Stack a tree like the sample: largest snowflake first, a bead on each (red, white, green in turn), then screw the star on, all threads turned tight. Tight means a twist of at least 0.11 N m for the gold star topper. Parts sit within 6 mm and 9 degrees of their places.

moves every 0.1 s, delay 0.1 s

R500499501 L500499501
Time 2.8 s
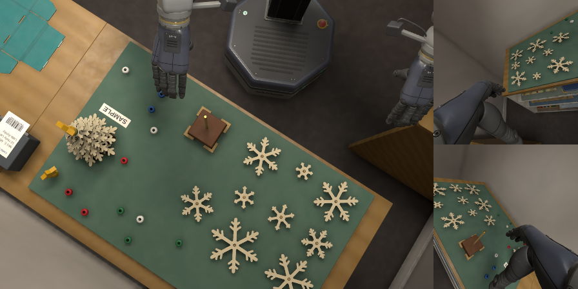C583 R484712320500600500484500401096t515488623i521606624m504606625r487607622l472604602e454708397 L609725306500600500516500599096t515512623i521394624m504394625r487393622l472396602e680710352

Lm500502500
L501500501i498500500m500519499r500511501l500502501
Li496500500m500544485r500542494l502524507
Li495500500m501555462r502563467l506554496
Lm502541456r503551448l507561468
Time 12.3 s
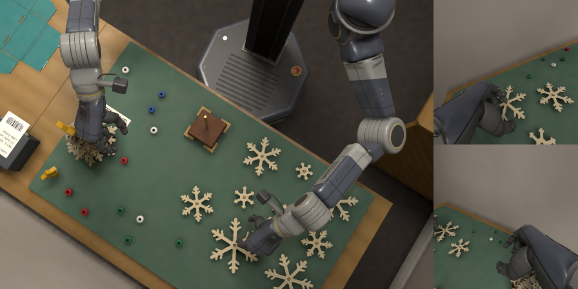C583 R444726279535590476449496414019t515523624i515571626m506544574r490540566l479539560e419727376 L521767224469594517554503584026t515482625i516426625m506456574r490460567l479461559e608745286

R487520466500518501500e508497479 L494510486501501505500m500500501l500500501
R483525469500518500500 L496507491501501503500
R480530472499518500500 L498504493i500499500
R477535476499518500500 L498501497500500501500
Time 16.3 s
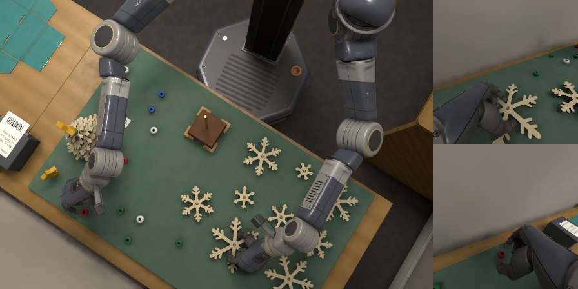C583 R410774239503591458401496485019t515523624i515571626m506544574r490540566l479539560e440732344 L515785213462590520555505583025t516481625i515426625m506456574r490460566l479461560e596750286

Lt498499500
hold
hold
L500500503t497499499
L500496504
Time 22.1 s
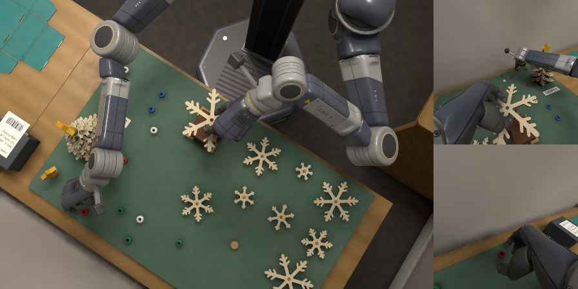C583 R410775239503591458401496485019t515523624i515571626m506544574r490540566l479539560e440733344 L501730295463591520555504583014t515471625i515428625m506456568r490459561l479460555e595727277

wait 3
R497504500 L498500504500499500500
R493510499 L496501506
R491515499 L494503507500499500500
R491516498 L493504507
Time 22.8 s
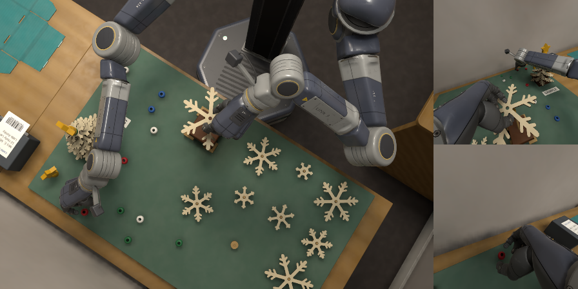C583 R408778238503591458401496485019t515523624i515571626m506544574r490540566l479539560e441733343 L500730296462591520554504584014t515471625i515428625m506456568r490459561l479460555e594726277

R494515499 L494504506500499500500
R498513501 L496505505500499500500e496498500
R500508502 L498505503
R500504502 L500505502
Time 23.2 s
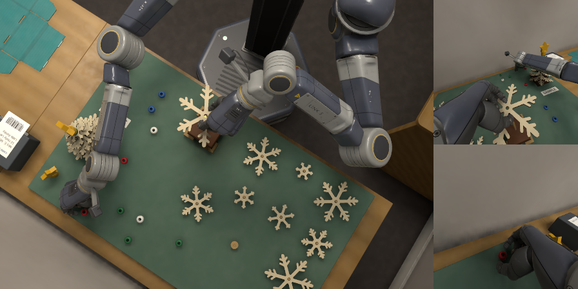C583 R406784238503591458401496485019t515523624i515571626m506544574r490540566l479539560e444735342 L497733298462591519553504585014t515471625i515428625m506456568r490459561l479460555e591726277

R501501501 L500505501
L500504499
L499503499
L499502499
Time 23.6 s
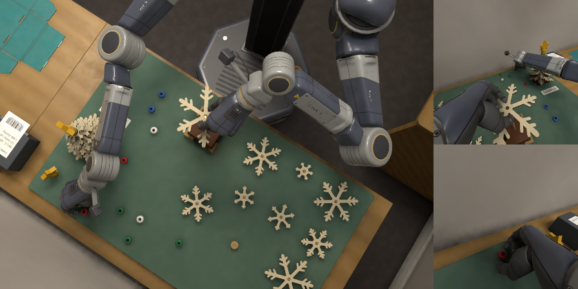C583 R406785238503591458401496485019t515523624i515571626m506544574r490540566l479539560e444735342 L497735298462591519553504585014t515471625i515428625m506456568r490459561l479460555e591727277

Rt500499500 L500502501
L501502502
R501501501 L501502501
hold
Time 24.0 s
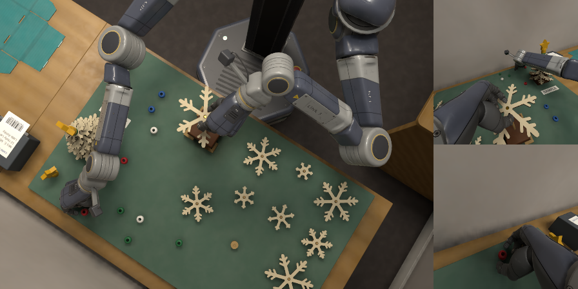C583 R406785238503591458401496485019t515523624i515571626m506544574r490540566l479539560e444735342 L497736298462591519553504585014t515471625i515428625m506456568r490459561l479460555e591728277

hold
hold
Rt500504500i500494499 L501505501
L500513501
Rt500504500i500494500 L500523501
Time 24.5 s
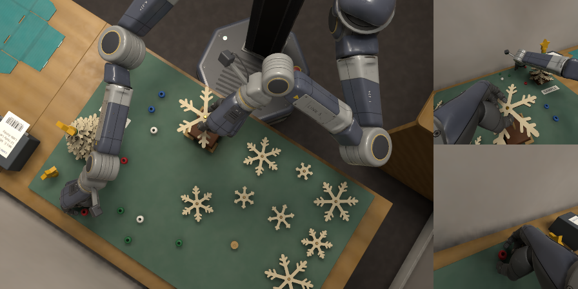C583 R406785238503591458401496485019t515523624i515570626m506544574r490540566l479539560e444735342 L497737298462591519553504585014t515471625i515428625m506456568r490459561l479460555e592729277

R500501501t500504500i500496500 L500531501e510519507
Rt500504500i500496500 L501535501e512521509
Rt499504500i500495500 L501535501e512523510
Rt499505500i500496500 L500535501e511523511
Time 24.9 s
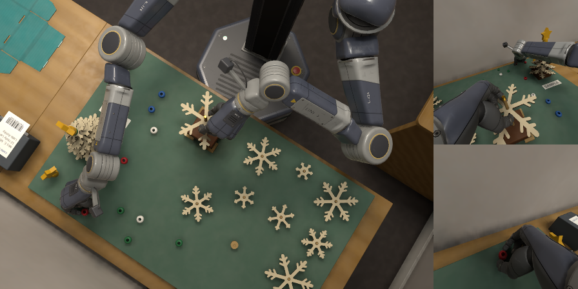C583 R406785237503591458401496485012t516527624i516563625m506544574r490540566l479539560e444735341 L497750298462591519553504585014t515471625i515428625m506456568r490459561l479460555e596737280

R500500502t499505500i500495500 L500535500e511521512
R500496502t499504499i500497499m500500499r500500499l500500499 L500533500499499500500e511519511
R500490502t500504498i501496498m500500497r500500497l500500498 L501531501e509517511
R504480504500498500500l500500497 L501525501
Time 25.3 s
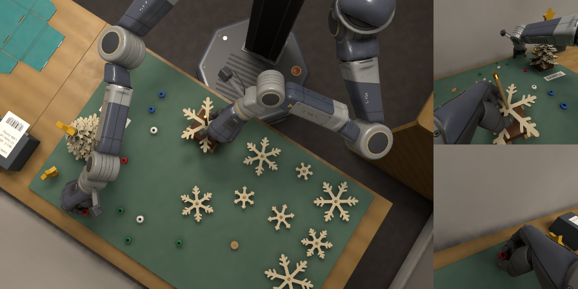C583 R406785238503591458401496485009t515529625i515561626m506544574r490540566l479539560e444735342 L497765298462590519553504585014t515471625i515428625m506456568r490459561l479460555e601747285

R509472509500496500500m500500497r500500497 L501519501500500500500
R520471517500492500500m500500497r500501497l500501498e478500522 L500512501
R529474524500487500500e474504530 L500507501t501496499i500503499
R534477528500485500500e476505532 L500504501t500499500i500501500
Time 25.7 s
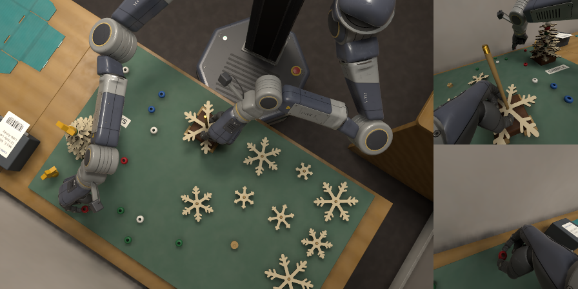C583 R410774241505591458402496479009t516528624i516561625m506544570r490540562l479539557e437734348 L497774298462590519553505585014t515471625i515428625m506456568r490459561l479460555e603752289

R536476529500484500500 Lt500501500i500499500
R537476529500483500500 Lt500502500i500498500
R537476529500483499500 Lt500504500i500497500
R537475529501483499500e489498519 L500499500t500505500i500496500
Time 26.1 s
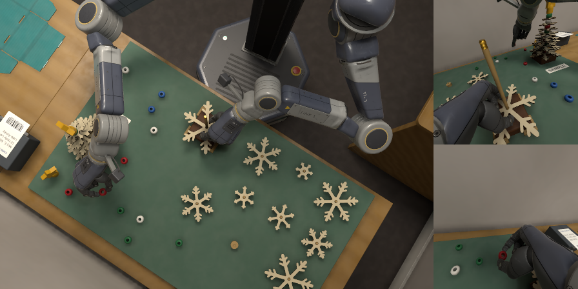C583 R426764253514591460410495456009t516528624i516561625m506544569r490541561l479540556e428737361 L497775298462591519553504585016t515472625i515426625m506456568r490459561l479460555e604752289

R537475529501483500500e490495517 L500498500t500509500i500496500m500500503r500500502l500500502
R537475528500484500500e491494515 L501492500t500506500i500499500m500500504l500501503
R537475528500484499500 L502486500i500503500m500500504r500500502
R537475528501483499500 L509482496m500500503r500500502l500501503
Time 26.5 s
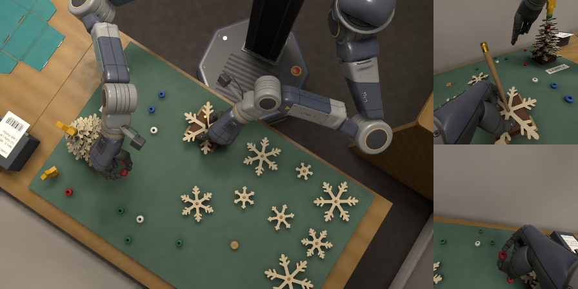C583 R442753266523591465423495436009t516528624i516561625m506544569r490541561l479540556e423735370 L497774298462591519553505585026t514480625i515422625m506456571r490459562l478460556e603751289

R537475528501483500500 L518480490r500500502
R538475528500483500500e495492506 L528481479500497500500r500500502e529487505
R538475528500483499500e496490505 L534484470500493500500r500500502e534488509
R537475528500484499500 L532492462500489500500e529495512
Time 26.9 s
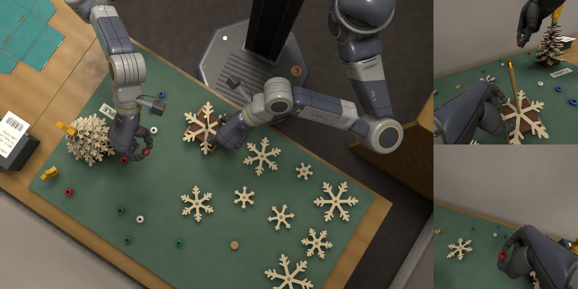C583 R459742278531591472442495419009t516528624i516561625m506544569r490541561l479540556e421733374 L504766292462591518551505586025t514481625i515426625m506456574r490459565l478461559e610747289

R536475528500484500500 L526499457500485500500e520500511
R535477527501484500500 L523503455500482500500e512502508
R534481525501485499500 L522505455500482500500e508503507
R530486522500487499500 L522505455500482500500e506502505
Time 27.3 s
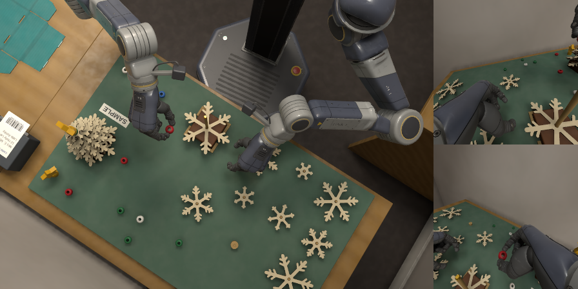C583 R475732290537591480463495407009t516528624i516561625m506544569r490541561l479540556e420728374 L516765273459590510532504595025t514481625i515426625m506456574r490460566l478461559e620746293

R527492520500489500500 L522504455500481500500e502500502
R522497517500491500500 L521504455500482500500e499500499
R517499513500493499500 L521504456499482500500e497500498
R511500509500495499500 L521504456499482500500e495499496
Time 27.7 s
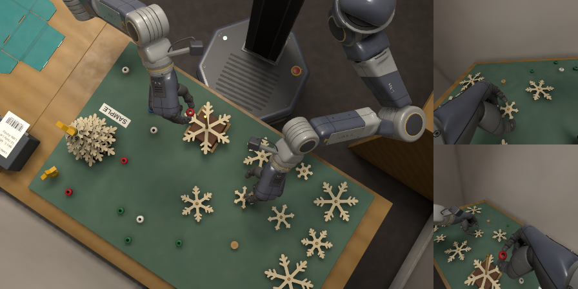C583 R487728299540591487479495402009t516528624i516561625m506544569r490541561l479540556e420727372 L525767252457590499505504600025t514481625i515426625m506456574r490460566l478461559e622747295

R507500506500497500500t502505500i500497500m500500499l500500499 L521504456499482499500e493498494
L521504455500482499500e491497492
L521504455500482500500e489496491
Rt500503499i500496499 L521504456499481500500e488495491
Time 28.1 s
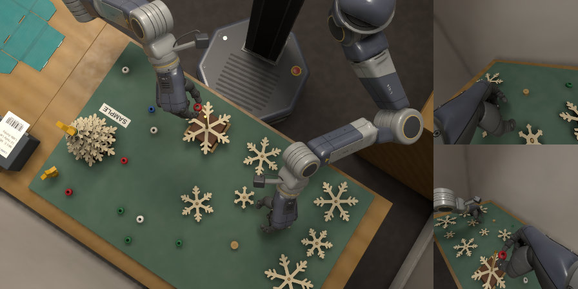C583 R491728301541591489484495401009t517529625i516561626m506544569r490541561l478540555e421727371 L534769231460591487477504597025t514481625i515426625m506456574r490460566l478461559e619746292

L521504456499482500500e485494489
L520504458499483500500e484493488
L519503460499483500500
L516502465499485500500
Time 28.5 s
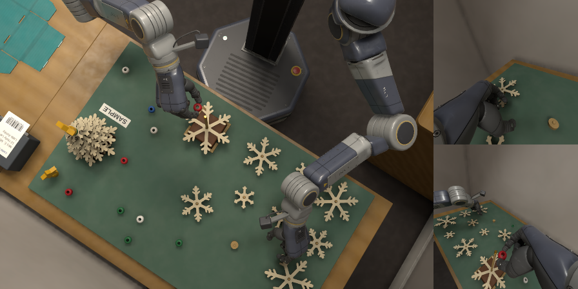C583 R490728301541591489484496401009t517529624i515561626m506544568r490541561l478540555e421727371 L543771211465591477452504588025t514481625i515426625m506456574r490460566l478461559e614743288

L513502471500488500500
L510501479500491500500
L508501485499493500500
Rt499504499 L506500489499495500500
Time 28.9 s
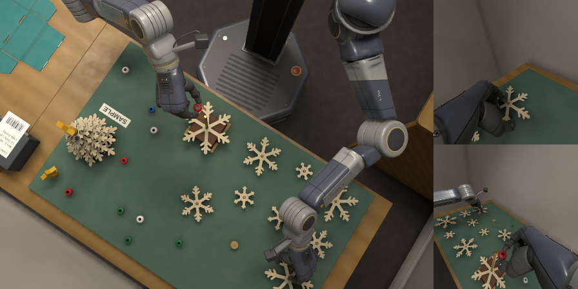C583 R490728301541591489483496401009t517529624i515561626m506544568r490541561l478540555e421727371 L549773197470591471436504577025t514481625i515426625m506456574r490460566l478461559e607741284

L505500491499496500500
hold
hold
L500499501
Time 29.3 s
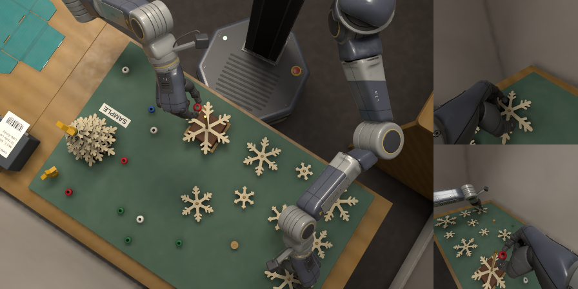C583 R490728301541591489484496401009t516529624i515561626m506544568r490541561l478540555e421727371 L551773192472590468432504573025t514481625i515426625m506456574r490460566l478461559e604740283

hold
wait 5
R503500499 L502505499
R506501497 L504512496e498500499
R508502495 L504517495
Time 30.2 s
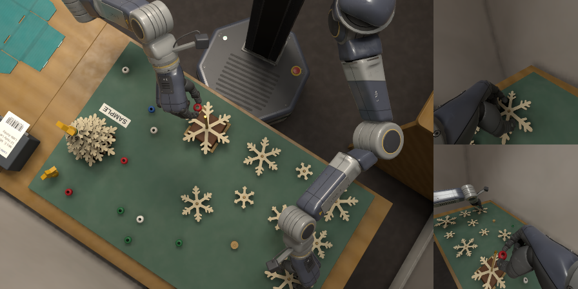C583 R491728301541591489484496401009t516529624i515561626m506544568r490541561l478540555e421727371 L551774192472590468432505573025t514481625i515426625m506456574r490460566l478461559e604740283

R509503494 L504518495500499500500
R508504495 L502518498
R506504497 L501514500
R503504499 L500509502
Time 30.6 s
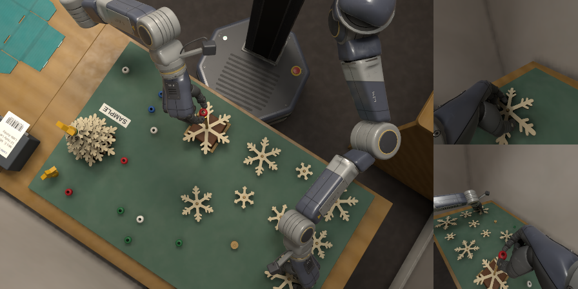C583 R494730298541591489484496401009t516529624i515561626m506544568r490541561l478540555e422727367 L553782190472590468431504572025t514481625i515426625m506456574r490460566l478461559e603742284

R501504500 L500505502
R500503500
R500503499t499503499i501495498
R500503499 Lt500501500
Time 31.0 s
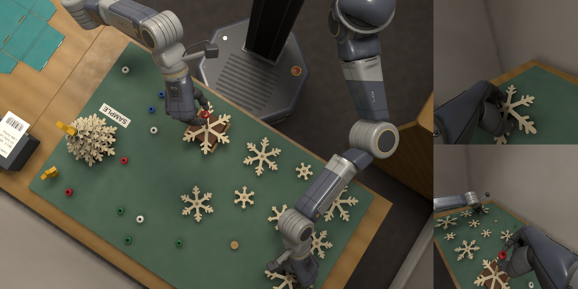C583 R495732297541591489484496401009t516529624i515561626m506544568r490541561l478540555e423728367 L553785190472590468431504572024t515480625i515426625m506456574r490460566l478461559e603744284

R500503500
R500503501t499505499i500497499
R500502501
R500501501
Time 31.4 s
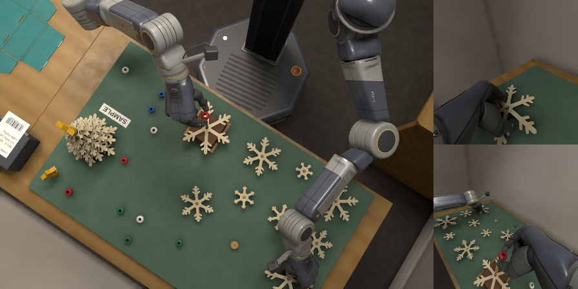C583 R495733297541591489484496401009t515528624i516560625m506544568r490541561l478540555e423729367 L553785190472590468431504572025t515480624i515426625m506456574r490460566l478461559e603744284

hold
hold
hold
Rt501504499
R500503501 L500500501
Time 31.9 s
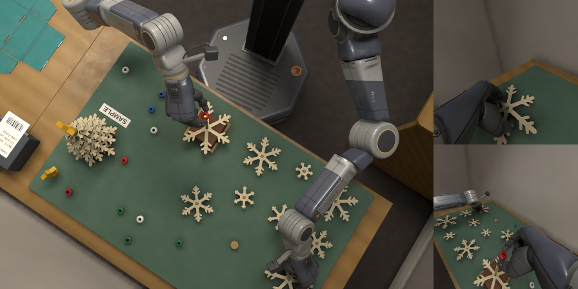C583 R495734297541591489484496401009t515529624i516561625m506544568r490541561l478540555e423729367 L553785190472590468431504572025t515480624i515426625m506456574r490460566l478461559e603744284

R500509501 L500496501
R500519501 L500494501t499501500
R500528501e501519511 L499494501
R500534502e502522514 L500496501t500495500i500505500
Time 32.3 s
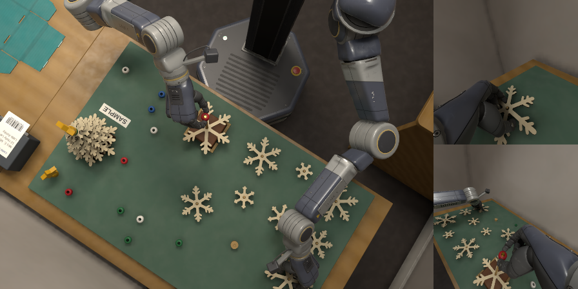C583 R495738297541591489483496401009t516529624i516561625m506544568r490541561l478540555e423733369 L553784190472590468431504572025t515481625i515426625m506456574r490460566l478461559e603743284

R501536502e503525515
R500536501e505525515 Lt500495500i500505500
R500535501e506524516 L500500501t500495500i500506500
R500534501e506522516 Li500501500
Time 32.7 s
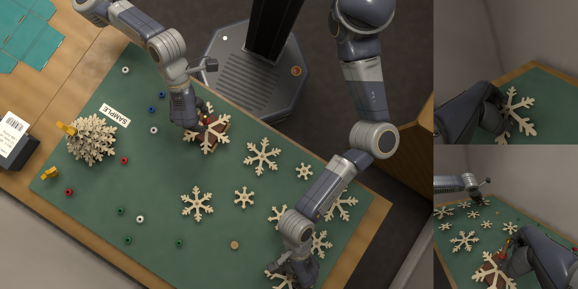C583 R495754297541591489484496401009t516529624i516561625m506544568r490541561l478540555e424743375 L553783190472590468431504572019t515477625i515429626m506456574r490460566l478461559e603743284

R500533502 Lt500495500
R500529501 L500501501t500497499i500505499
R500524501 L500501501t500497499i500508499m500500498r500500498l501499498
R500517501 L500501501t500497499i501509499m500500497r500500497
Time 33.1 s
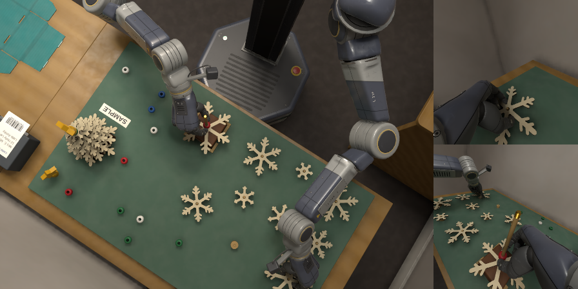C583 R495768297541591489484496401009t516529624i516561625m506544568r490541561l478540555e428752382 L553783190472590468431504572016t515474625i515430626m506456574r490460566l478461559e603743284

R500511501 Li501507499m500500497l501500497
R500506501t500502500i500498500 L500498501t500496499m500500497r500500497l500500498
Rt500499500i500499500 L500494501
Rt500498500i500501500 L498485503500501500500
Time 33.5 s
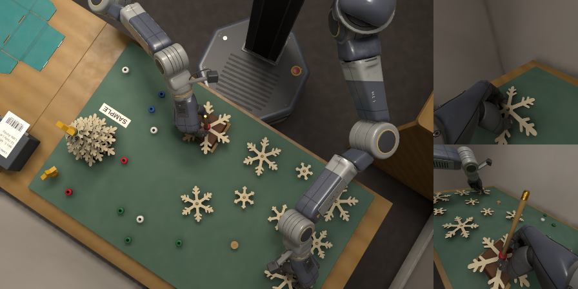C583 R495774297541591489484496401009t516528624i515561625m506544568r490541561l478540555e429756385 L553783190472590468431504572015t515474624i515432626m507456570r490460563l479461556e603743284

R500499502t500497500i500503500 L497475507500503500500e505490497
R500495503t500497500i500505500 L493472516500506500500e511491500
R500489503t500496500i500508500m500500502r500500501l500500501 L487473528500510500500e515497504
R495483502r500500502l500499502 L482475536500513500500e517499506
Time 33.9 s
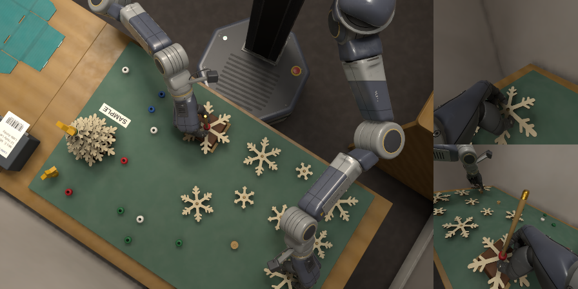C583 R495774297541591489483496401013t515525624i516564625m506544568r490541561l478540555e429756385 L551775193470590469435504576015t515475624i515433626m507456569r490460561l479460556e606740284

R486481503m500500502l501499503 L480476539500515500500e516499506
R473481507500498500500m500500502r500500502 L479476540500516500500e514498505
R461483513500494500500i499501500m500500502r500500502 L479476541500516500500e511497504
R457489520500490500500m500500502r500500502l500500502 L479476541500516500500e509496503
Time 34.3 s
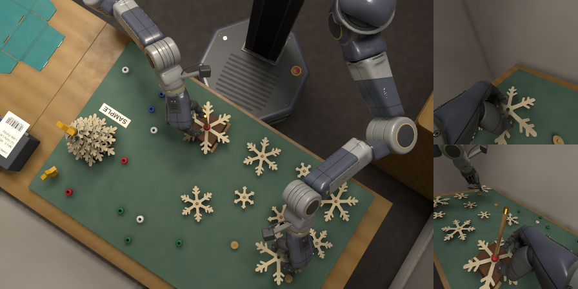C583 R489766299541591490485496401019t515523624i516570625m506544571r490541563l479539558e426751387 L543764210464590476452505588015t515475624i515433626m507456569r490460561l479460556e613740286

R461498525500486500500m500500502r500500502 L479475541501516500500e506495501
R465505527500483500500m500500502 L479476541501516500500e504493499
R467508527500481500500 L479476540500516500500
R468508526500481500500 L479476539500516500500
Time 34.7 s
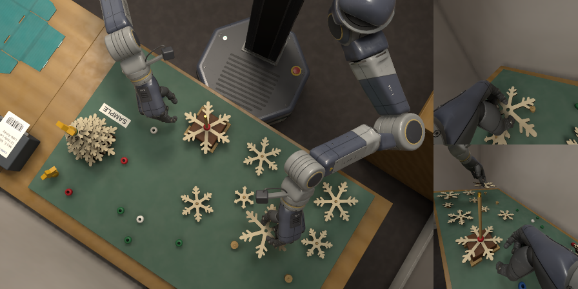C583 R471764309542591498504496400020t515522624i515571625m506544573r490541566l479539560e424749405 L533754228460591485475505597015t515475624i515433626m507456569r490460561l479460556e617737287

R469507526500481500500 L479476539501516500500
R469507527500481500500 L479476540501516500500e496488494
R469508527500481500500 L479476541500516500500e494485493
R469508527501482501500 L479476541500516500500
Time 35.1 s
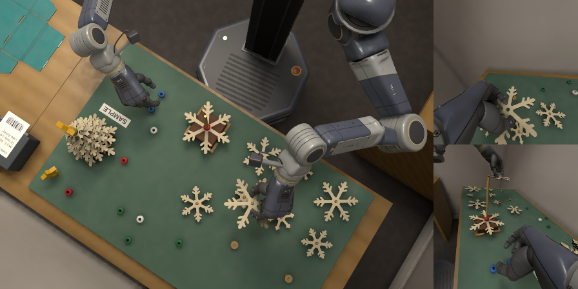C583 R457768321542590509532495405020t515522624i515571625m506544574r490541566l479539560e427751413 L524743246458591495499505600015t515475624i515433626m507456569r490460561l479460556e616733285

R470508527501482501500 L479478541500516500500
R470507526500482500500e495490499 L478481541501516501500
R471507525500482500500e494489498 L478484542501516501500t502495500i500505499m500500499r500499499l500500499
R474506523500484501500e494490496 L478487542500515500500
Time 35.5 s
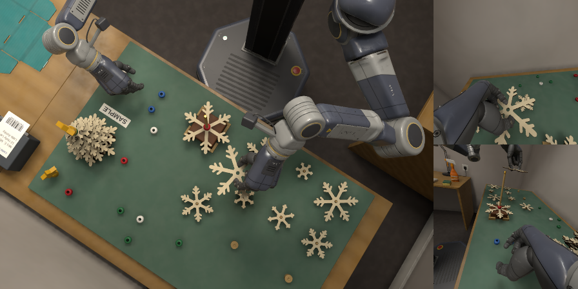C583 R443771333538590520556495417020t515522624i515571625m506544574r490541566l479539560e426748414 L515734264458591506523504597015t515475624i515433626m507456569r490460561l479460556e611728282

R478505520500486501500e493488497 L479491540500515500500
R483504516500489500500e492484499 L482494536500513500500t500494499i501506499
R488503512501492500500e492482500 L485497531500511500500
R491502509501494501500e493482500 L487499526501509501500
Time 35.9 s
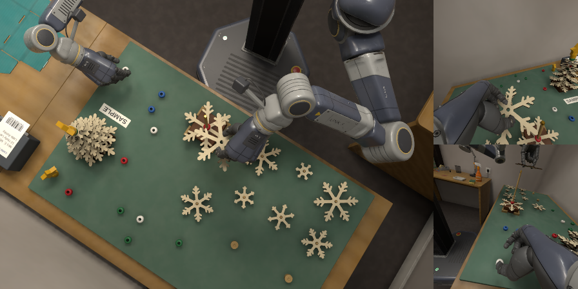C583 R433774343533590527572495431020t515522624i515571625m506544574r490541566l479539560e423743414 L506730282461591514544505590015t516475625i515433626m507456568r490459561l478460555e603725278

R494501507500495501500e495487499 L490500521501508501500
R496501504e497492499 L494500515500505500500
R499500502500499500500e499497499 L497500509500503500500
L498500505
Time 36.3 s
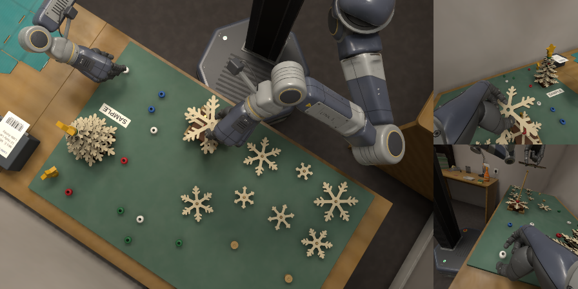C583 R429775346530591530577495436020t515522624i515571625m506544574r490541566l479539560e421737415 L501730292462591519554504584015t515475625i515433626m507456568r490459561l478460555e597724277

hold
hold
hold
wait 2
R502499500 L503500500
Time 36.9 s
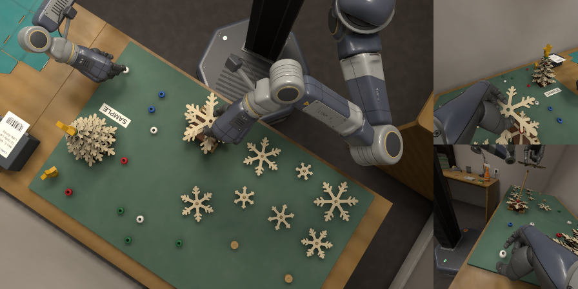C583 R429775346530591530577495437020t515522624i515571625m506544574r490541566l479539560e421737414 L500730293463591520555504584015t515475625i515433626m507456568r490459561l478460555e596724277

hold
hold
hold
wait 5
R504504498 L499500503
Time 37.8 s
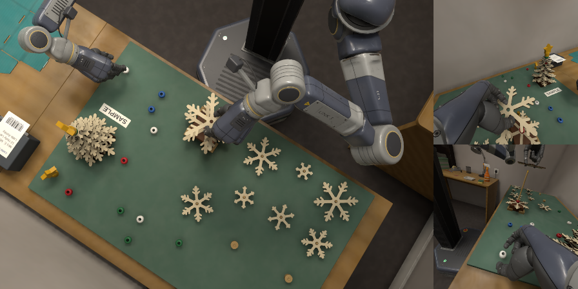C583 R430775346530591530577495437020t515522624i515571625m506544574r490541566l479539560e421737414 L500730293462591520555504584015t515475625i515433626m507456568r490459561l478460555e597724277

R507510495 L497501506
R509514494 L495503508
R509515494 L495504508
R506514497 L496504508
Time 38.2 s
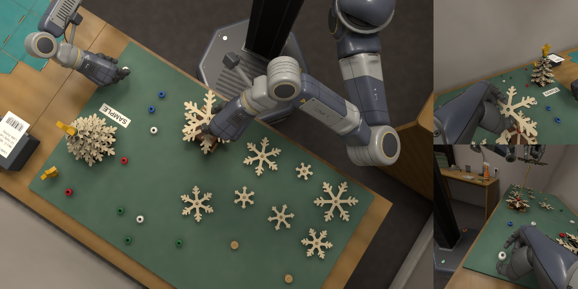C583 R432780343530590530577496437020t515522624i515571625m506544574r490541566l479539560e421739413 L498731295463591520555504584015t515475625i515433626m507456568r490459561l478460555e595724277

R503512499 L497504506
R502509500 L498505504
R501505500 L500506502
L501505500e502501501
